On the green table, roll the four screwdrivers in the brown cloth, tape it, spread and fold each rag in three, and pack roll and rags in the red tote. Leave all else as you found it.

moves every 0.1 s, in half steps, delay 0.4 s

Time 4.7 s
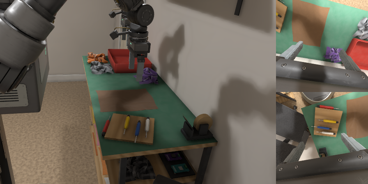C526 R506585455500600500475500597110e481481403 L492582558500600500474500597110e432501571

hold
B500500502
B500500507
B500500514
B500500521
B500500528
L497500503 B500500534
R499500502 B500500540
B500500546
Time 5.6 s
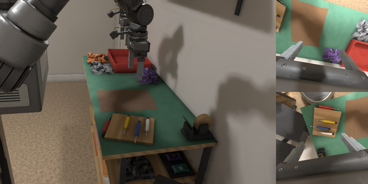C526 R505585458500600500472500596110e482481404 L488582561500600500472500596110e429501572

B500500551
B500500557
L497500500 B500500563
R499498502 B500500566
B500500570
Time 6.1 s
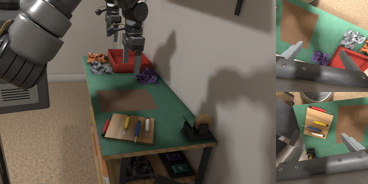C526 R501585473500600500460500592110e485481417 L471582572500600500460500592110e410501575

B500500574
R498500499 B500500577
L498498499 B500500580
B500500583
B500500584
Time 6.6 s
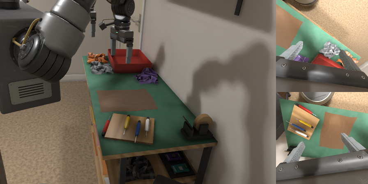C526 R487584500500600500437500578110e487481439 L432582588500600500437500578110e376501575

B500500583
R500500500 B500500585
B500500585
B500500584
B500500582
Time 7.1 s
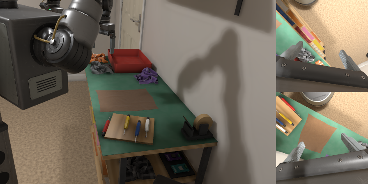C526 R465585523500600500418500558110e481481467 L388582593500600500418500558110e334501564

B500500580
B500500577
B500500576
B500500572
B500500568
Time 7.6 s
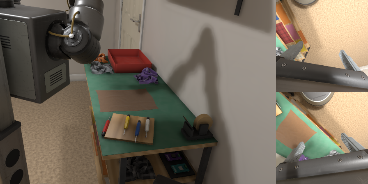C526 R430585543500600500404500526110e466481493 L334582581500600500403500526110e296501538

B500500562
L503500500 B500500559
B500500553
R503500500 B500500547
L502498501 B500500542
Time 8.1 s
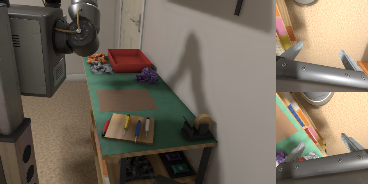C526 R400585549500600500400500499110e447481511 L296582560500600500400500499110e272501508

B500500536
B500500529
R503498500 L503500500 B500500522
L503500503 B500500516
R503500500 B500500510
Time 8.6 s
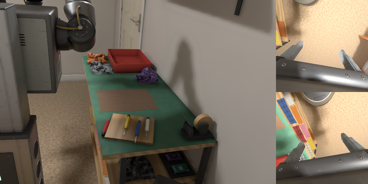C526 R379585548500600500402500481110e431481520 L275582540500600500402500481110e260501483

B502500503
B509500500
L502500501 B520500499
B531500500
B542500500
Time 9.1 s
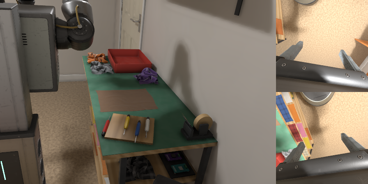C526 R372584546500600500403500474110e425481523 L269582532500600500403500474110e257501472

B551500501
B558500501
B562500501
B565500501
B565500501
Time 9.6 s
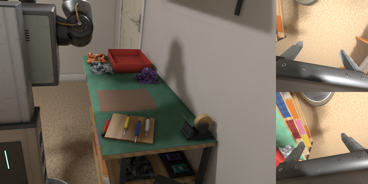C526 R368584561500600500403500475110e421481535 L265582547500600500403500474110e253501485

B564500501
B559500501
B552500501
B543500501
B534500501
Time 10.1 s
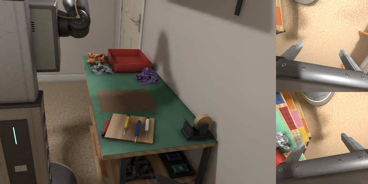C526 R358585595500600500403500474110e412481568 L256582580500600500403500474110e244501517

B523500501
B511500500
B503500497
B499500492
B499500485
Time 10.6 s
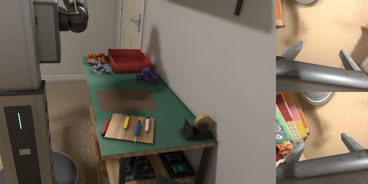C526 R352585619500600500403500474110e405481593 L249582604500600500404500473110e238501542

B500500478
R503502505 L502502507 B500500471
B500500465
L503498500 B500500459
B500500454
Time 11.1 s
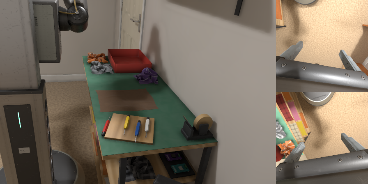C526 R354584619500600500403500476110e406481595 L251582607500600500403500475110e238501547

B500500448
L502500501 B500500442
B500500437
R503500500 B500500433
L503498500 B500500428
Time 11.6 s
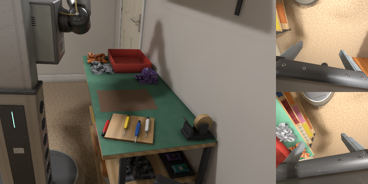C526 R372584622500600500400500492110e418481590 L268582625500600500400500491110e245501566

B500500426
B500500422
L501500498 B500500420
B500500419
B500500416
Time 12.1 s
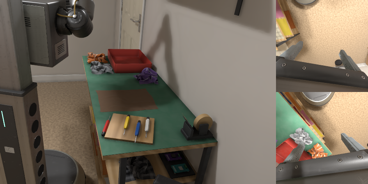C526 R401585619500600500401500517110e437481577 L301582649500600500401500516110e263501596

B500500415
B500500416
B500500416
B500500417
B500500419
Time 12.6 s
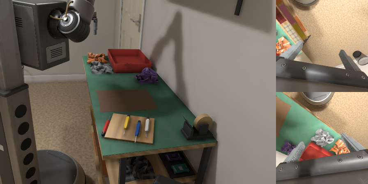C526 R433585605500600500411500546110e455481554 L348582664500600500411500546110e295501625

B500500421
B500500422
B500500425
B500500429
B500500434
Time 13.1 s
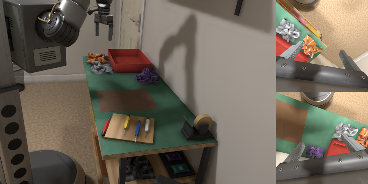C526 R458585585500600500428500569110e466481527 L393582665500600500427500569110e335501644

B500500440
B500500443
B500500448
L499500502 B500500454
B500500461
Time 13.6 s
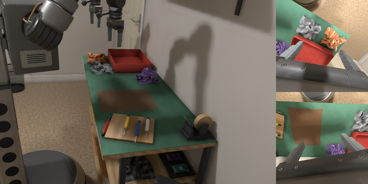C526 R477585556500600500451500587110e468481501 L438582652500600500451500587110e374501649

B500500467
L496500502 B500500473
R499500502 B500500480
B500500487
R499500502 B500500494
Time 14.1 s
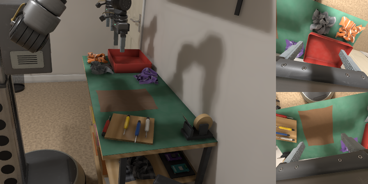C526 R484585537500600500468500595110e465481484 L463582638500600500467500594110e400501647

L499500502
R499498502
hold
R500500500
hold
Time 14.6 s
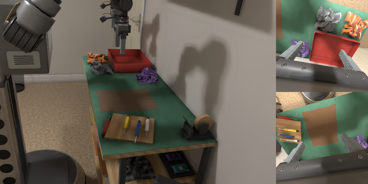C526 R486585531500600500473500596110e463481478 L470582633500600500472500596110e410501645

hold
hold
R502508486500516500496
R505516470500530500491
R507522464500536500500e529512469
R507522464500538500491e538520464
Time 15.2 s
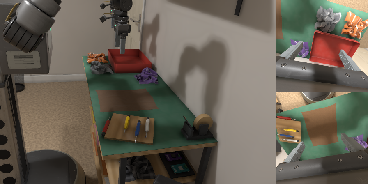C526 R486585531500600500473500596110e463481478 L470582634500600500472500596110e409501645

R506520465500538500500e542524460
R506520465500536500496e539526460
R507520464500536500500e533522465
R507520464500536500495e530522468
R506520465500536500500e527520468
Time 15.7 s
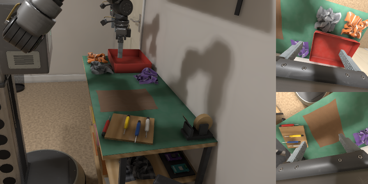C526 R487589525500600500497500600097e469483472 L469582634500600500472500596110e409501645

R506522465500538500496e527524468
R506520465500538500500e523522470
R506520465500536500496
R506520465500536500500
R506520465500536500496e519522469
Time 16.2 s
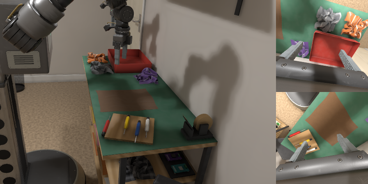C526 R489594515500600500531500595088e478489462 L469582634500600500472500596110e409501645

R507520464500536500500e520524467
R507520464500536500495e516522469
R507520464500538500500e518526466
R506520465499538502496e523534464
R506520465500536500500e517530465
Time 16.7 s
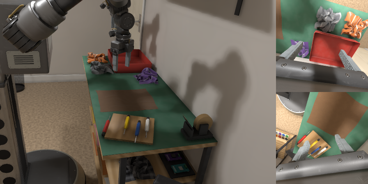C526 R490600506500600500561500579076e483495453 L469582634500600500472500596110e409501645

R506522465500536500496
R506522465500536500500
R506520465500536500495e511526468
R507520464498538499500e511528465
R507520464500538500496
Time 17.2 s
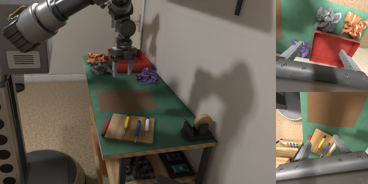C526 R492605497500600500584500554067e488502444 L469582634500600500472500596110e409501645

R506520465500536500500e508530465
R506520465500536500496e511536462
R507520467500536500500e507532467
R506520468500534500500
R502514479500522500500
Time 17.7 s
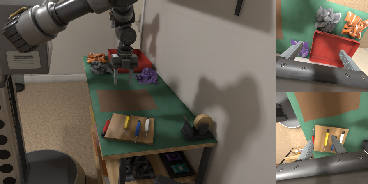C526 R494611487500600500598500522054e491509435 L469582634500600500472500596110e409501645

hold
hold
hold
hold
R508526488500500500497
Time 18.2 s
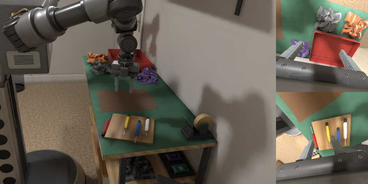C526 R495616479500600500600500493050e492515426 L470582634500600500472500596110e409501645

R515552476500500500494e514548483
R520564470e515558479
R520564470500502500497e514562478
R516562472e511560478
R513560475e508560478
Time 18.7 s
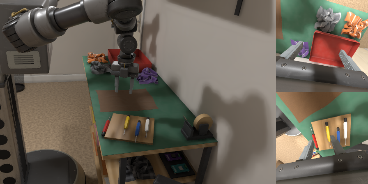C526 R495616479500600501600500492050e493517425 L469582634500600500472500596110e409501645

R511558481e507558482
R509552486e506554490
R504546493e505550491
R500542497e504544498
R500540500
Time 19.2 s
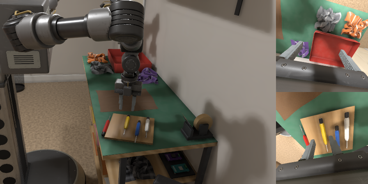C526 R500635471499600500600501491041e496533419 L469582634500600500472500596110e409501645

R499536502
R500524500
hold
hold
R499498502500500500460
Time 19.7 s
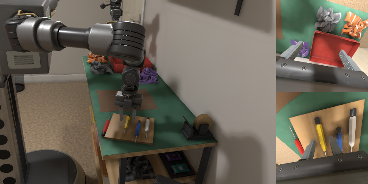C526 R502647469499600500600501492041e497545418 L469582634500600500472500596110e409501645

hold
hold
hold
hold
hold
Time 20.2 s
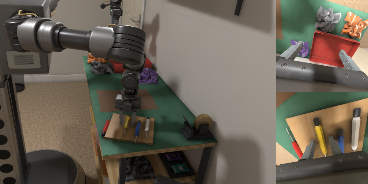C526 R502650469500600500600500492040e498547418 L469582634500600500472500596110e409501645

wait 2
R500472500
R500446500
R498436506
R496444517
R492462543498494499500
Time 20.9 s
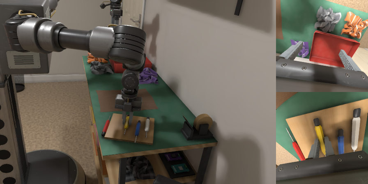C526 R501650469499600500600501492016e498547419 L470582634500600500472500596110e409501645

R486480569500488500500
R483492588499484502500e522488589
R482498595500484500500e520492598
R481498599500486500500
R480500598500486500500
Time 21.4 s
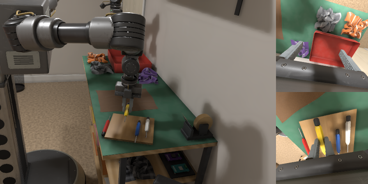C526 R500636476500600500600500494016e497539421 L469582634500600500472500596110e409501645

R478500597500486500500
R481500597503486500500
R483500598503484500500
R481500597500484500500
R481502591500486500500e483500591
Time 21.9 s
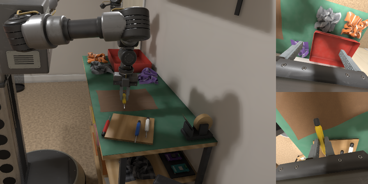C526 R495636501500600499600500508016e502537446 L469582634500600500472500596110e409501645

R481508584501486498500
R487522559501490498500
R493536536
R498546514
R500548503
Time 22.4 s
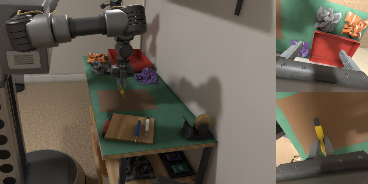C526 R490636527500600500598500522016e500539471 L469582634500600500472500596110e409501645

R500532497
hold
R500500500
hold
R500502500
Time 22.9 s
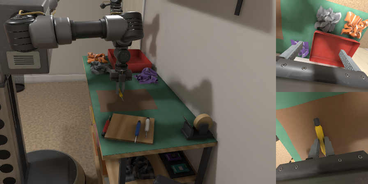C526 R489647533500600500597500525016e498546481 L470582634500600500472500596110e409501645

R497510500
R497518500
R496522499
R496520499
R497512500
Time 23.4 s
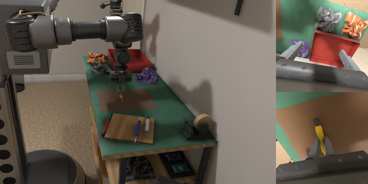C526 R489647533500600500597500525016e498547481 L469582634500600500472500596110e409501645

R499504502500500500510
R500500500500500500509
hold
hold
hold
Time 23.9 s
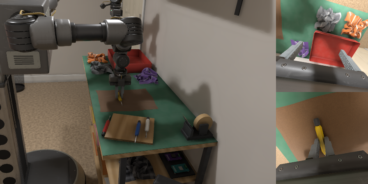C526 R488652534500600500597500525016e498551482 L469582634500600500472500596110e409501645

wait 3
R498478499
R500452497500500500503
R502436494
R503434490
R502458491
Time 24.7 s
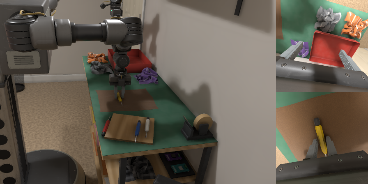C526 R488652533500600500597500525025e498551482 L469582634500600500472500596110e409501645

R501484496
hold
hold
hold
hold
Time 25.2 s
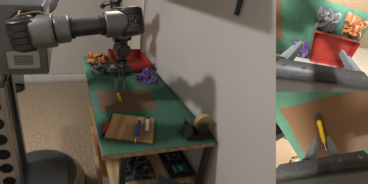C526 R488638532500600500597500525028e498541479 L469582634500600500472500596110e409501645

R512500461500504500500
R526500423500510500503
R533498402500512500500e519490406
R534498401500514500504e513488407
R533498405500514500500e508488407
R531498408499512502500e504496409
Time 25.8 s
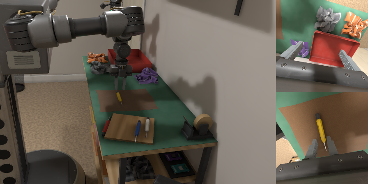C526 R489638529500600500597500524028e499541476 L469582634500600500472500596110e409501645

R532498407499512502500e499496405
R533498405500512500500
R533498405500514500500
R533498405500514500504
R532498407500512500500
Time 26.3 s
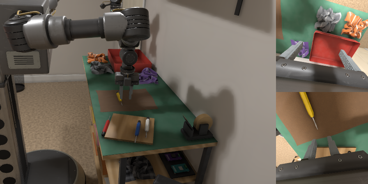C526 R498638504500600500599500512032e502539451 L469582634500600500472500596110e409501645

R532498407498512499505
R531500408498514499500
R530504412500514500500e475498434
R523512433500510500500e480502452
R514522459
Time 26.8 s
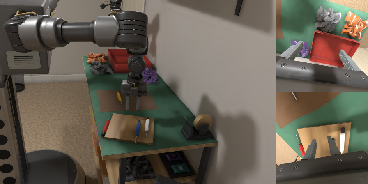C526 R507637478500600501600500500036e499538425 L469582634500600500472500596110e409501645

R506534481
R502542494
R500544500e506538502
R500542500e504544501
R500526500e501530496
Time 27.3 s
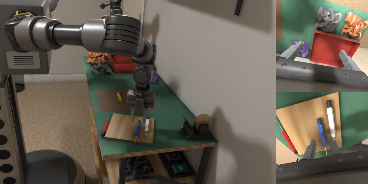C526 R514640459500600500600500491037e494540410 L469582634500600500472500596110e409501645

hold
hold
hold
R500500500500500500463
hold
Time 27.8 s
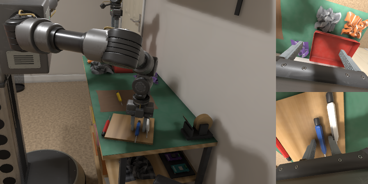C526 R514650458500600500600500491037e495549410 L470582634500600500472500596110e409501645

hold
hold
hold
hold
hold
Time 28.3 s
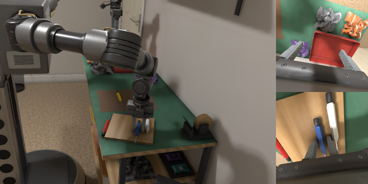C526 R514650458500600500600500491029e495549410 L469582634500600500472500596110e409501645

hold
R500472500
R499446502
R495440512
R492450525
R490468549499494502500
R485484571499490502500
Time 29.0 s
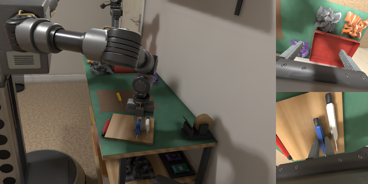C526 R514646459500600500600500491016e494548410 L470582634500600500472500596110e409501645

R479496587500488500500
R477498596500488500500e527496583
R477500596500486500500e523494590
R478500594500486500500e519496589
R477500593502488501500e514500583
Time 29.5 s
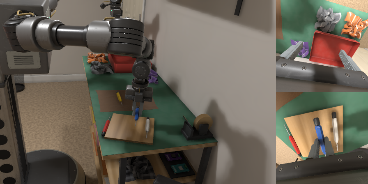C526 R511637470500600500600500495016e496541416 L470582634500600500472500596110e409501645

R477498593503488500500
R475500594501488498500
R477500596500488500500
R478500594500488500500
R478500594500488500500
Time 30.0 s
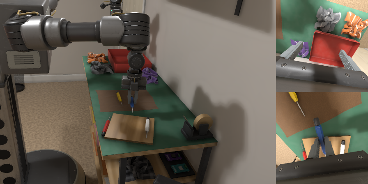C526 R505637496499600500600501507016e502541439 L470582634500600500472500596110e409501645

R478500594500488500500
R478502588500488500500
R482512574501490498500
R487522552503494500500
R492538528503496500500
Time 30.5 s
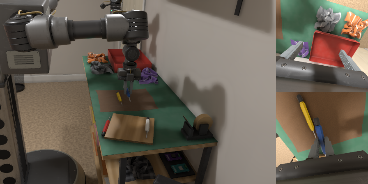C526 R499637521500600499598501518016e502542464 L469582634500600500472500596110e409501645

R498544509
R500530500
R500510500500500500500
hold
hold
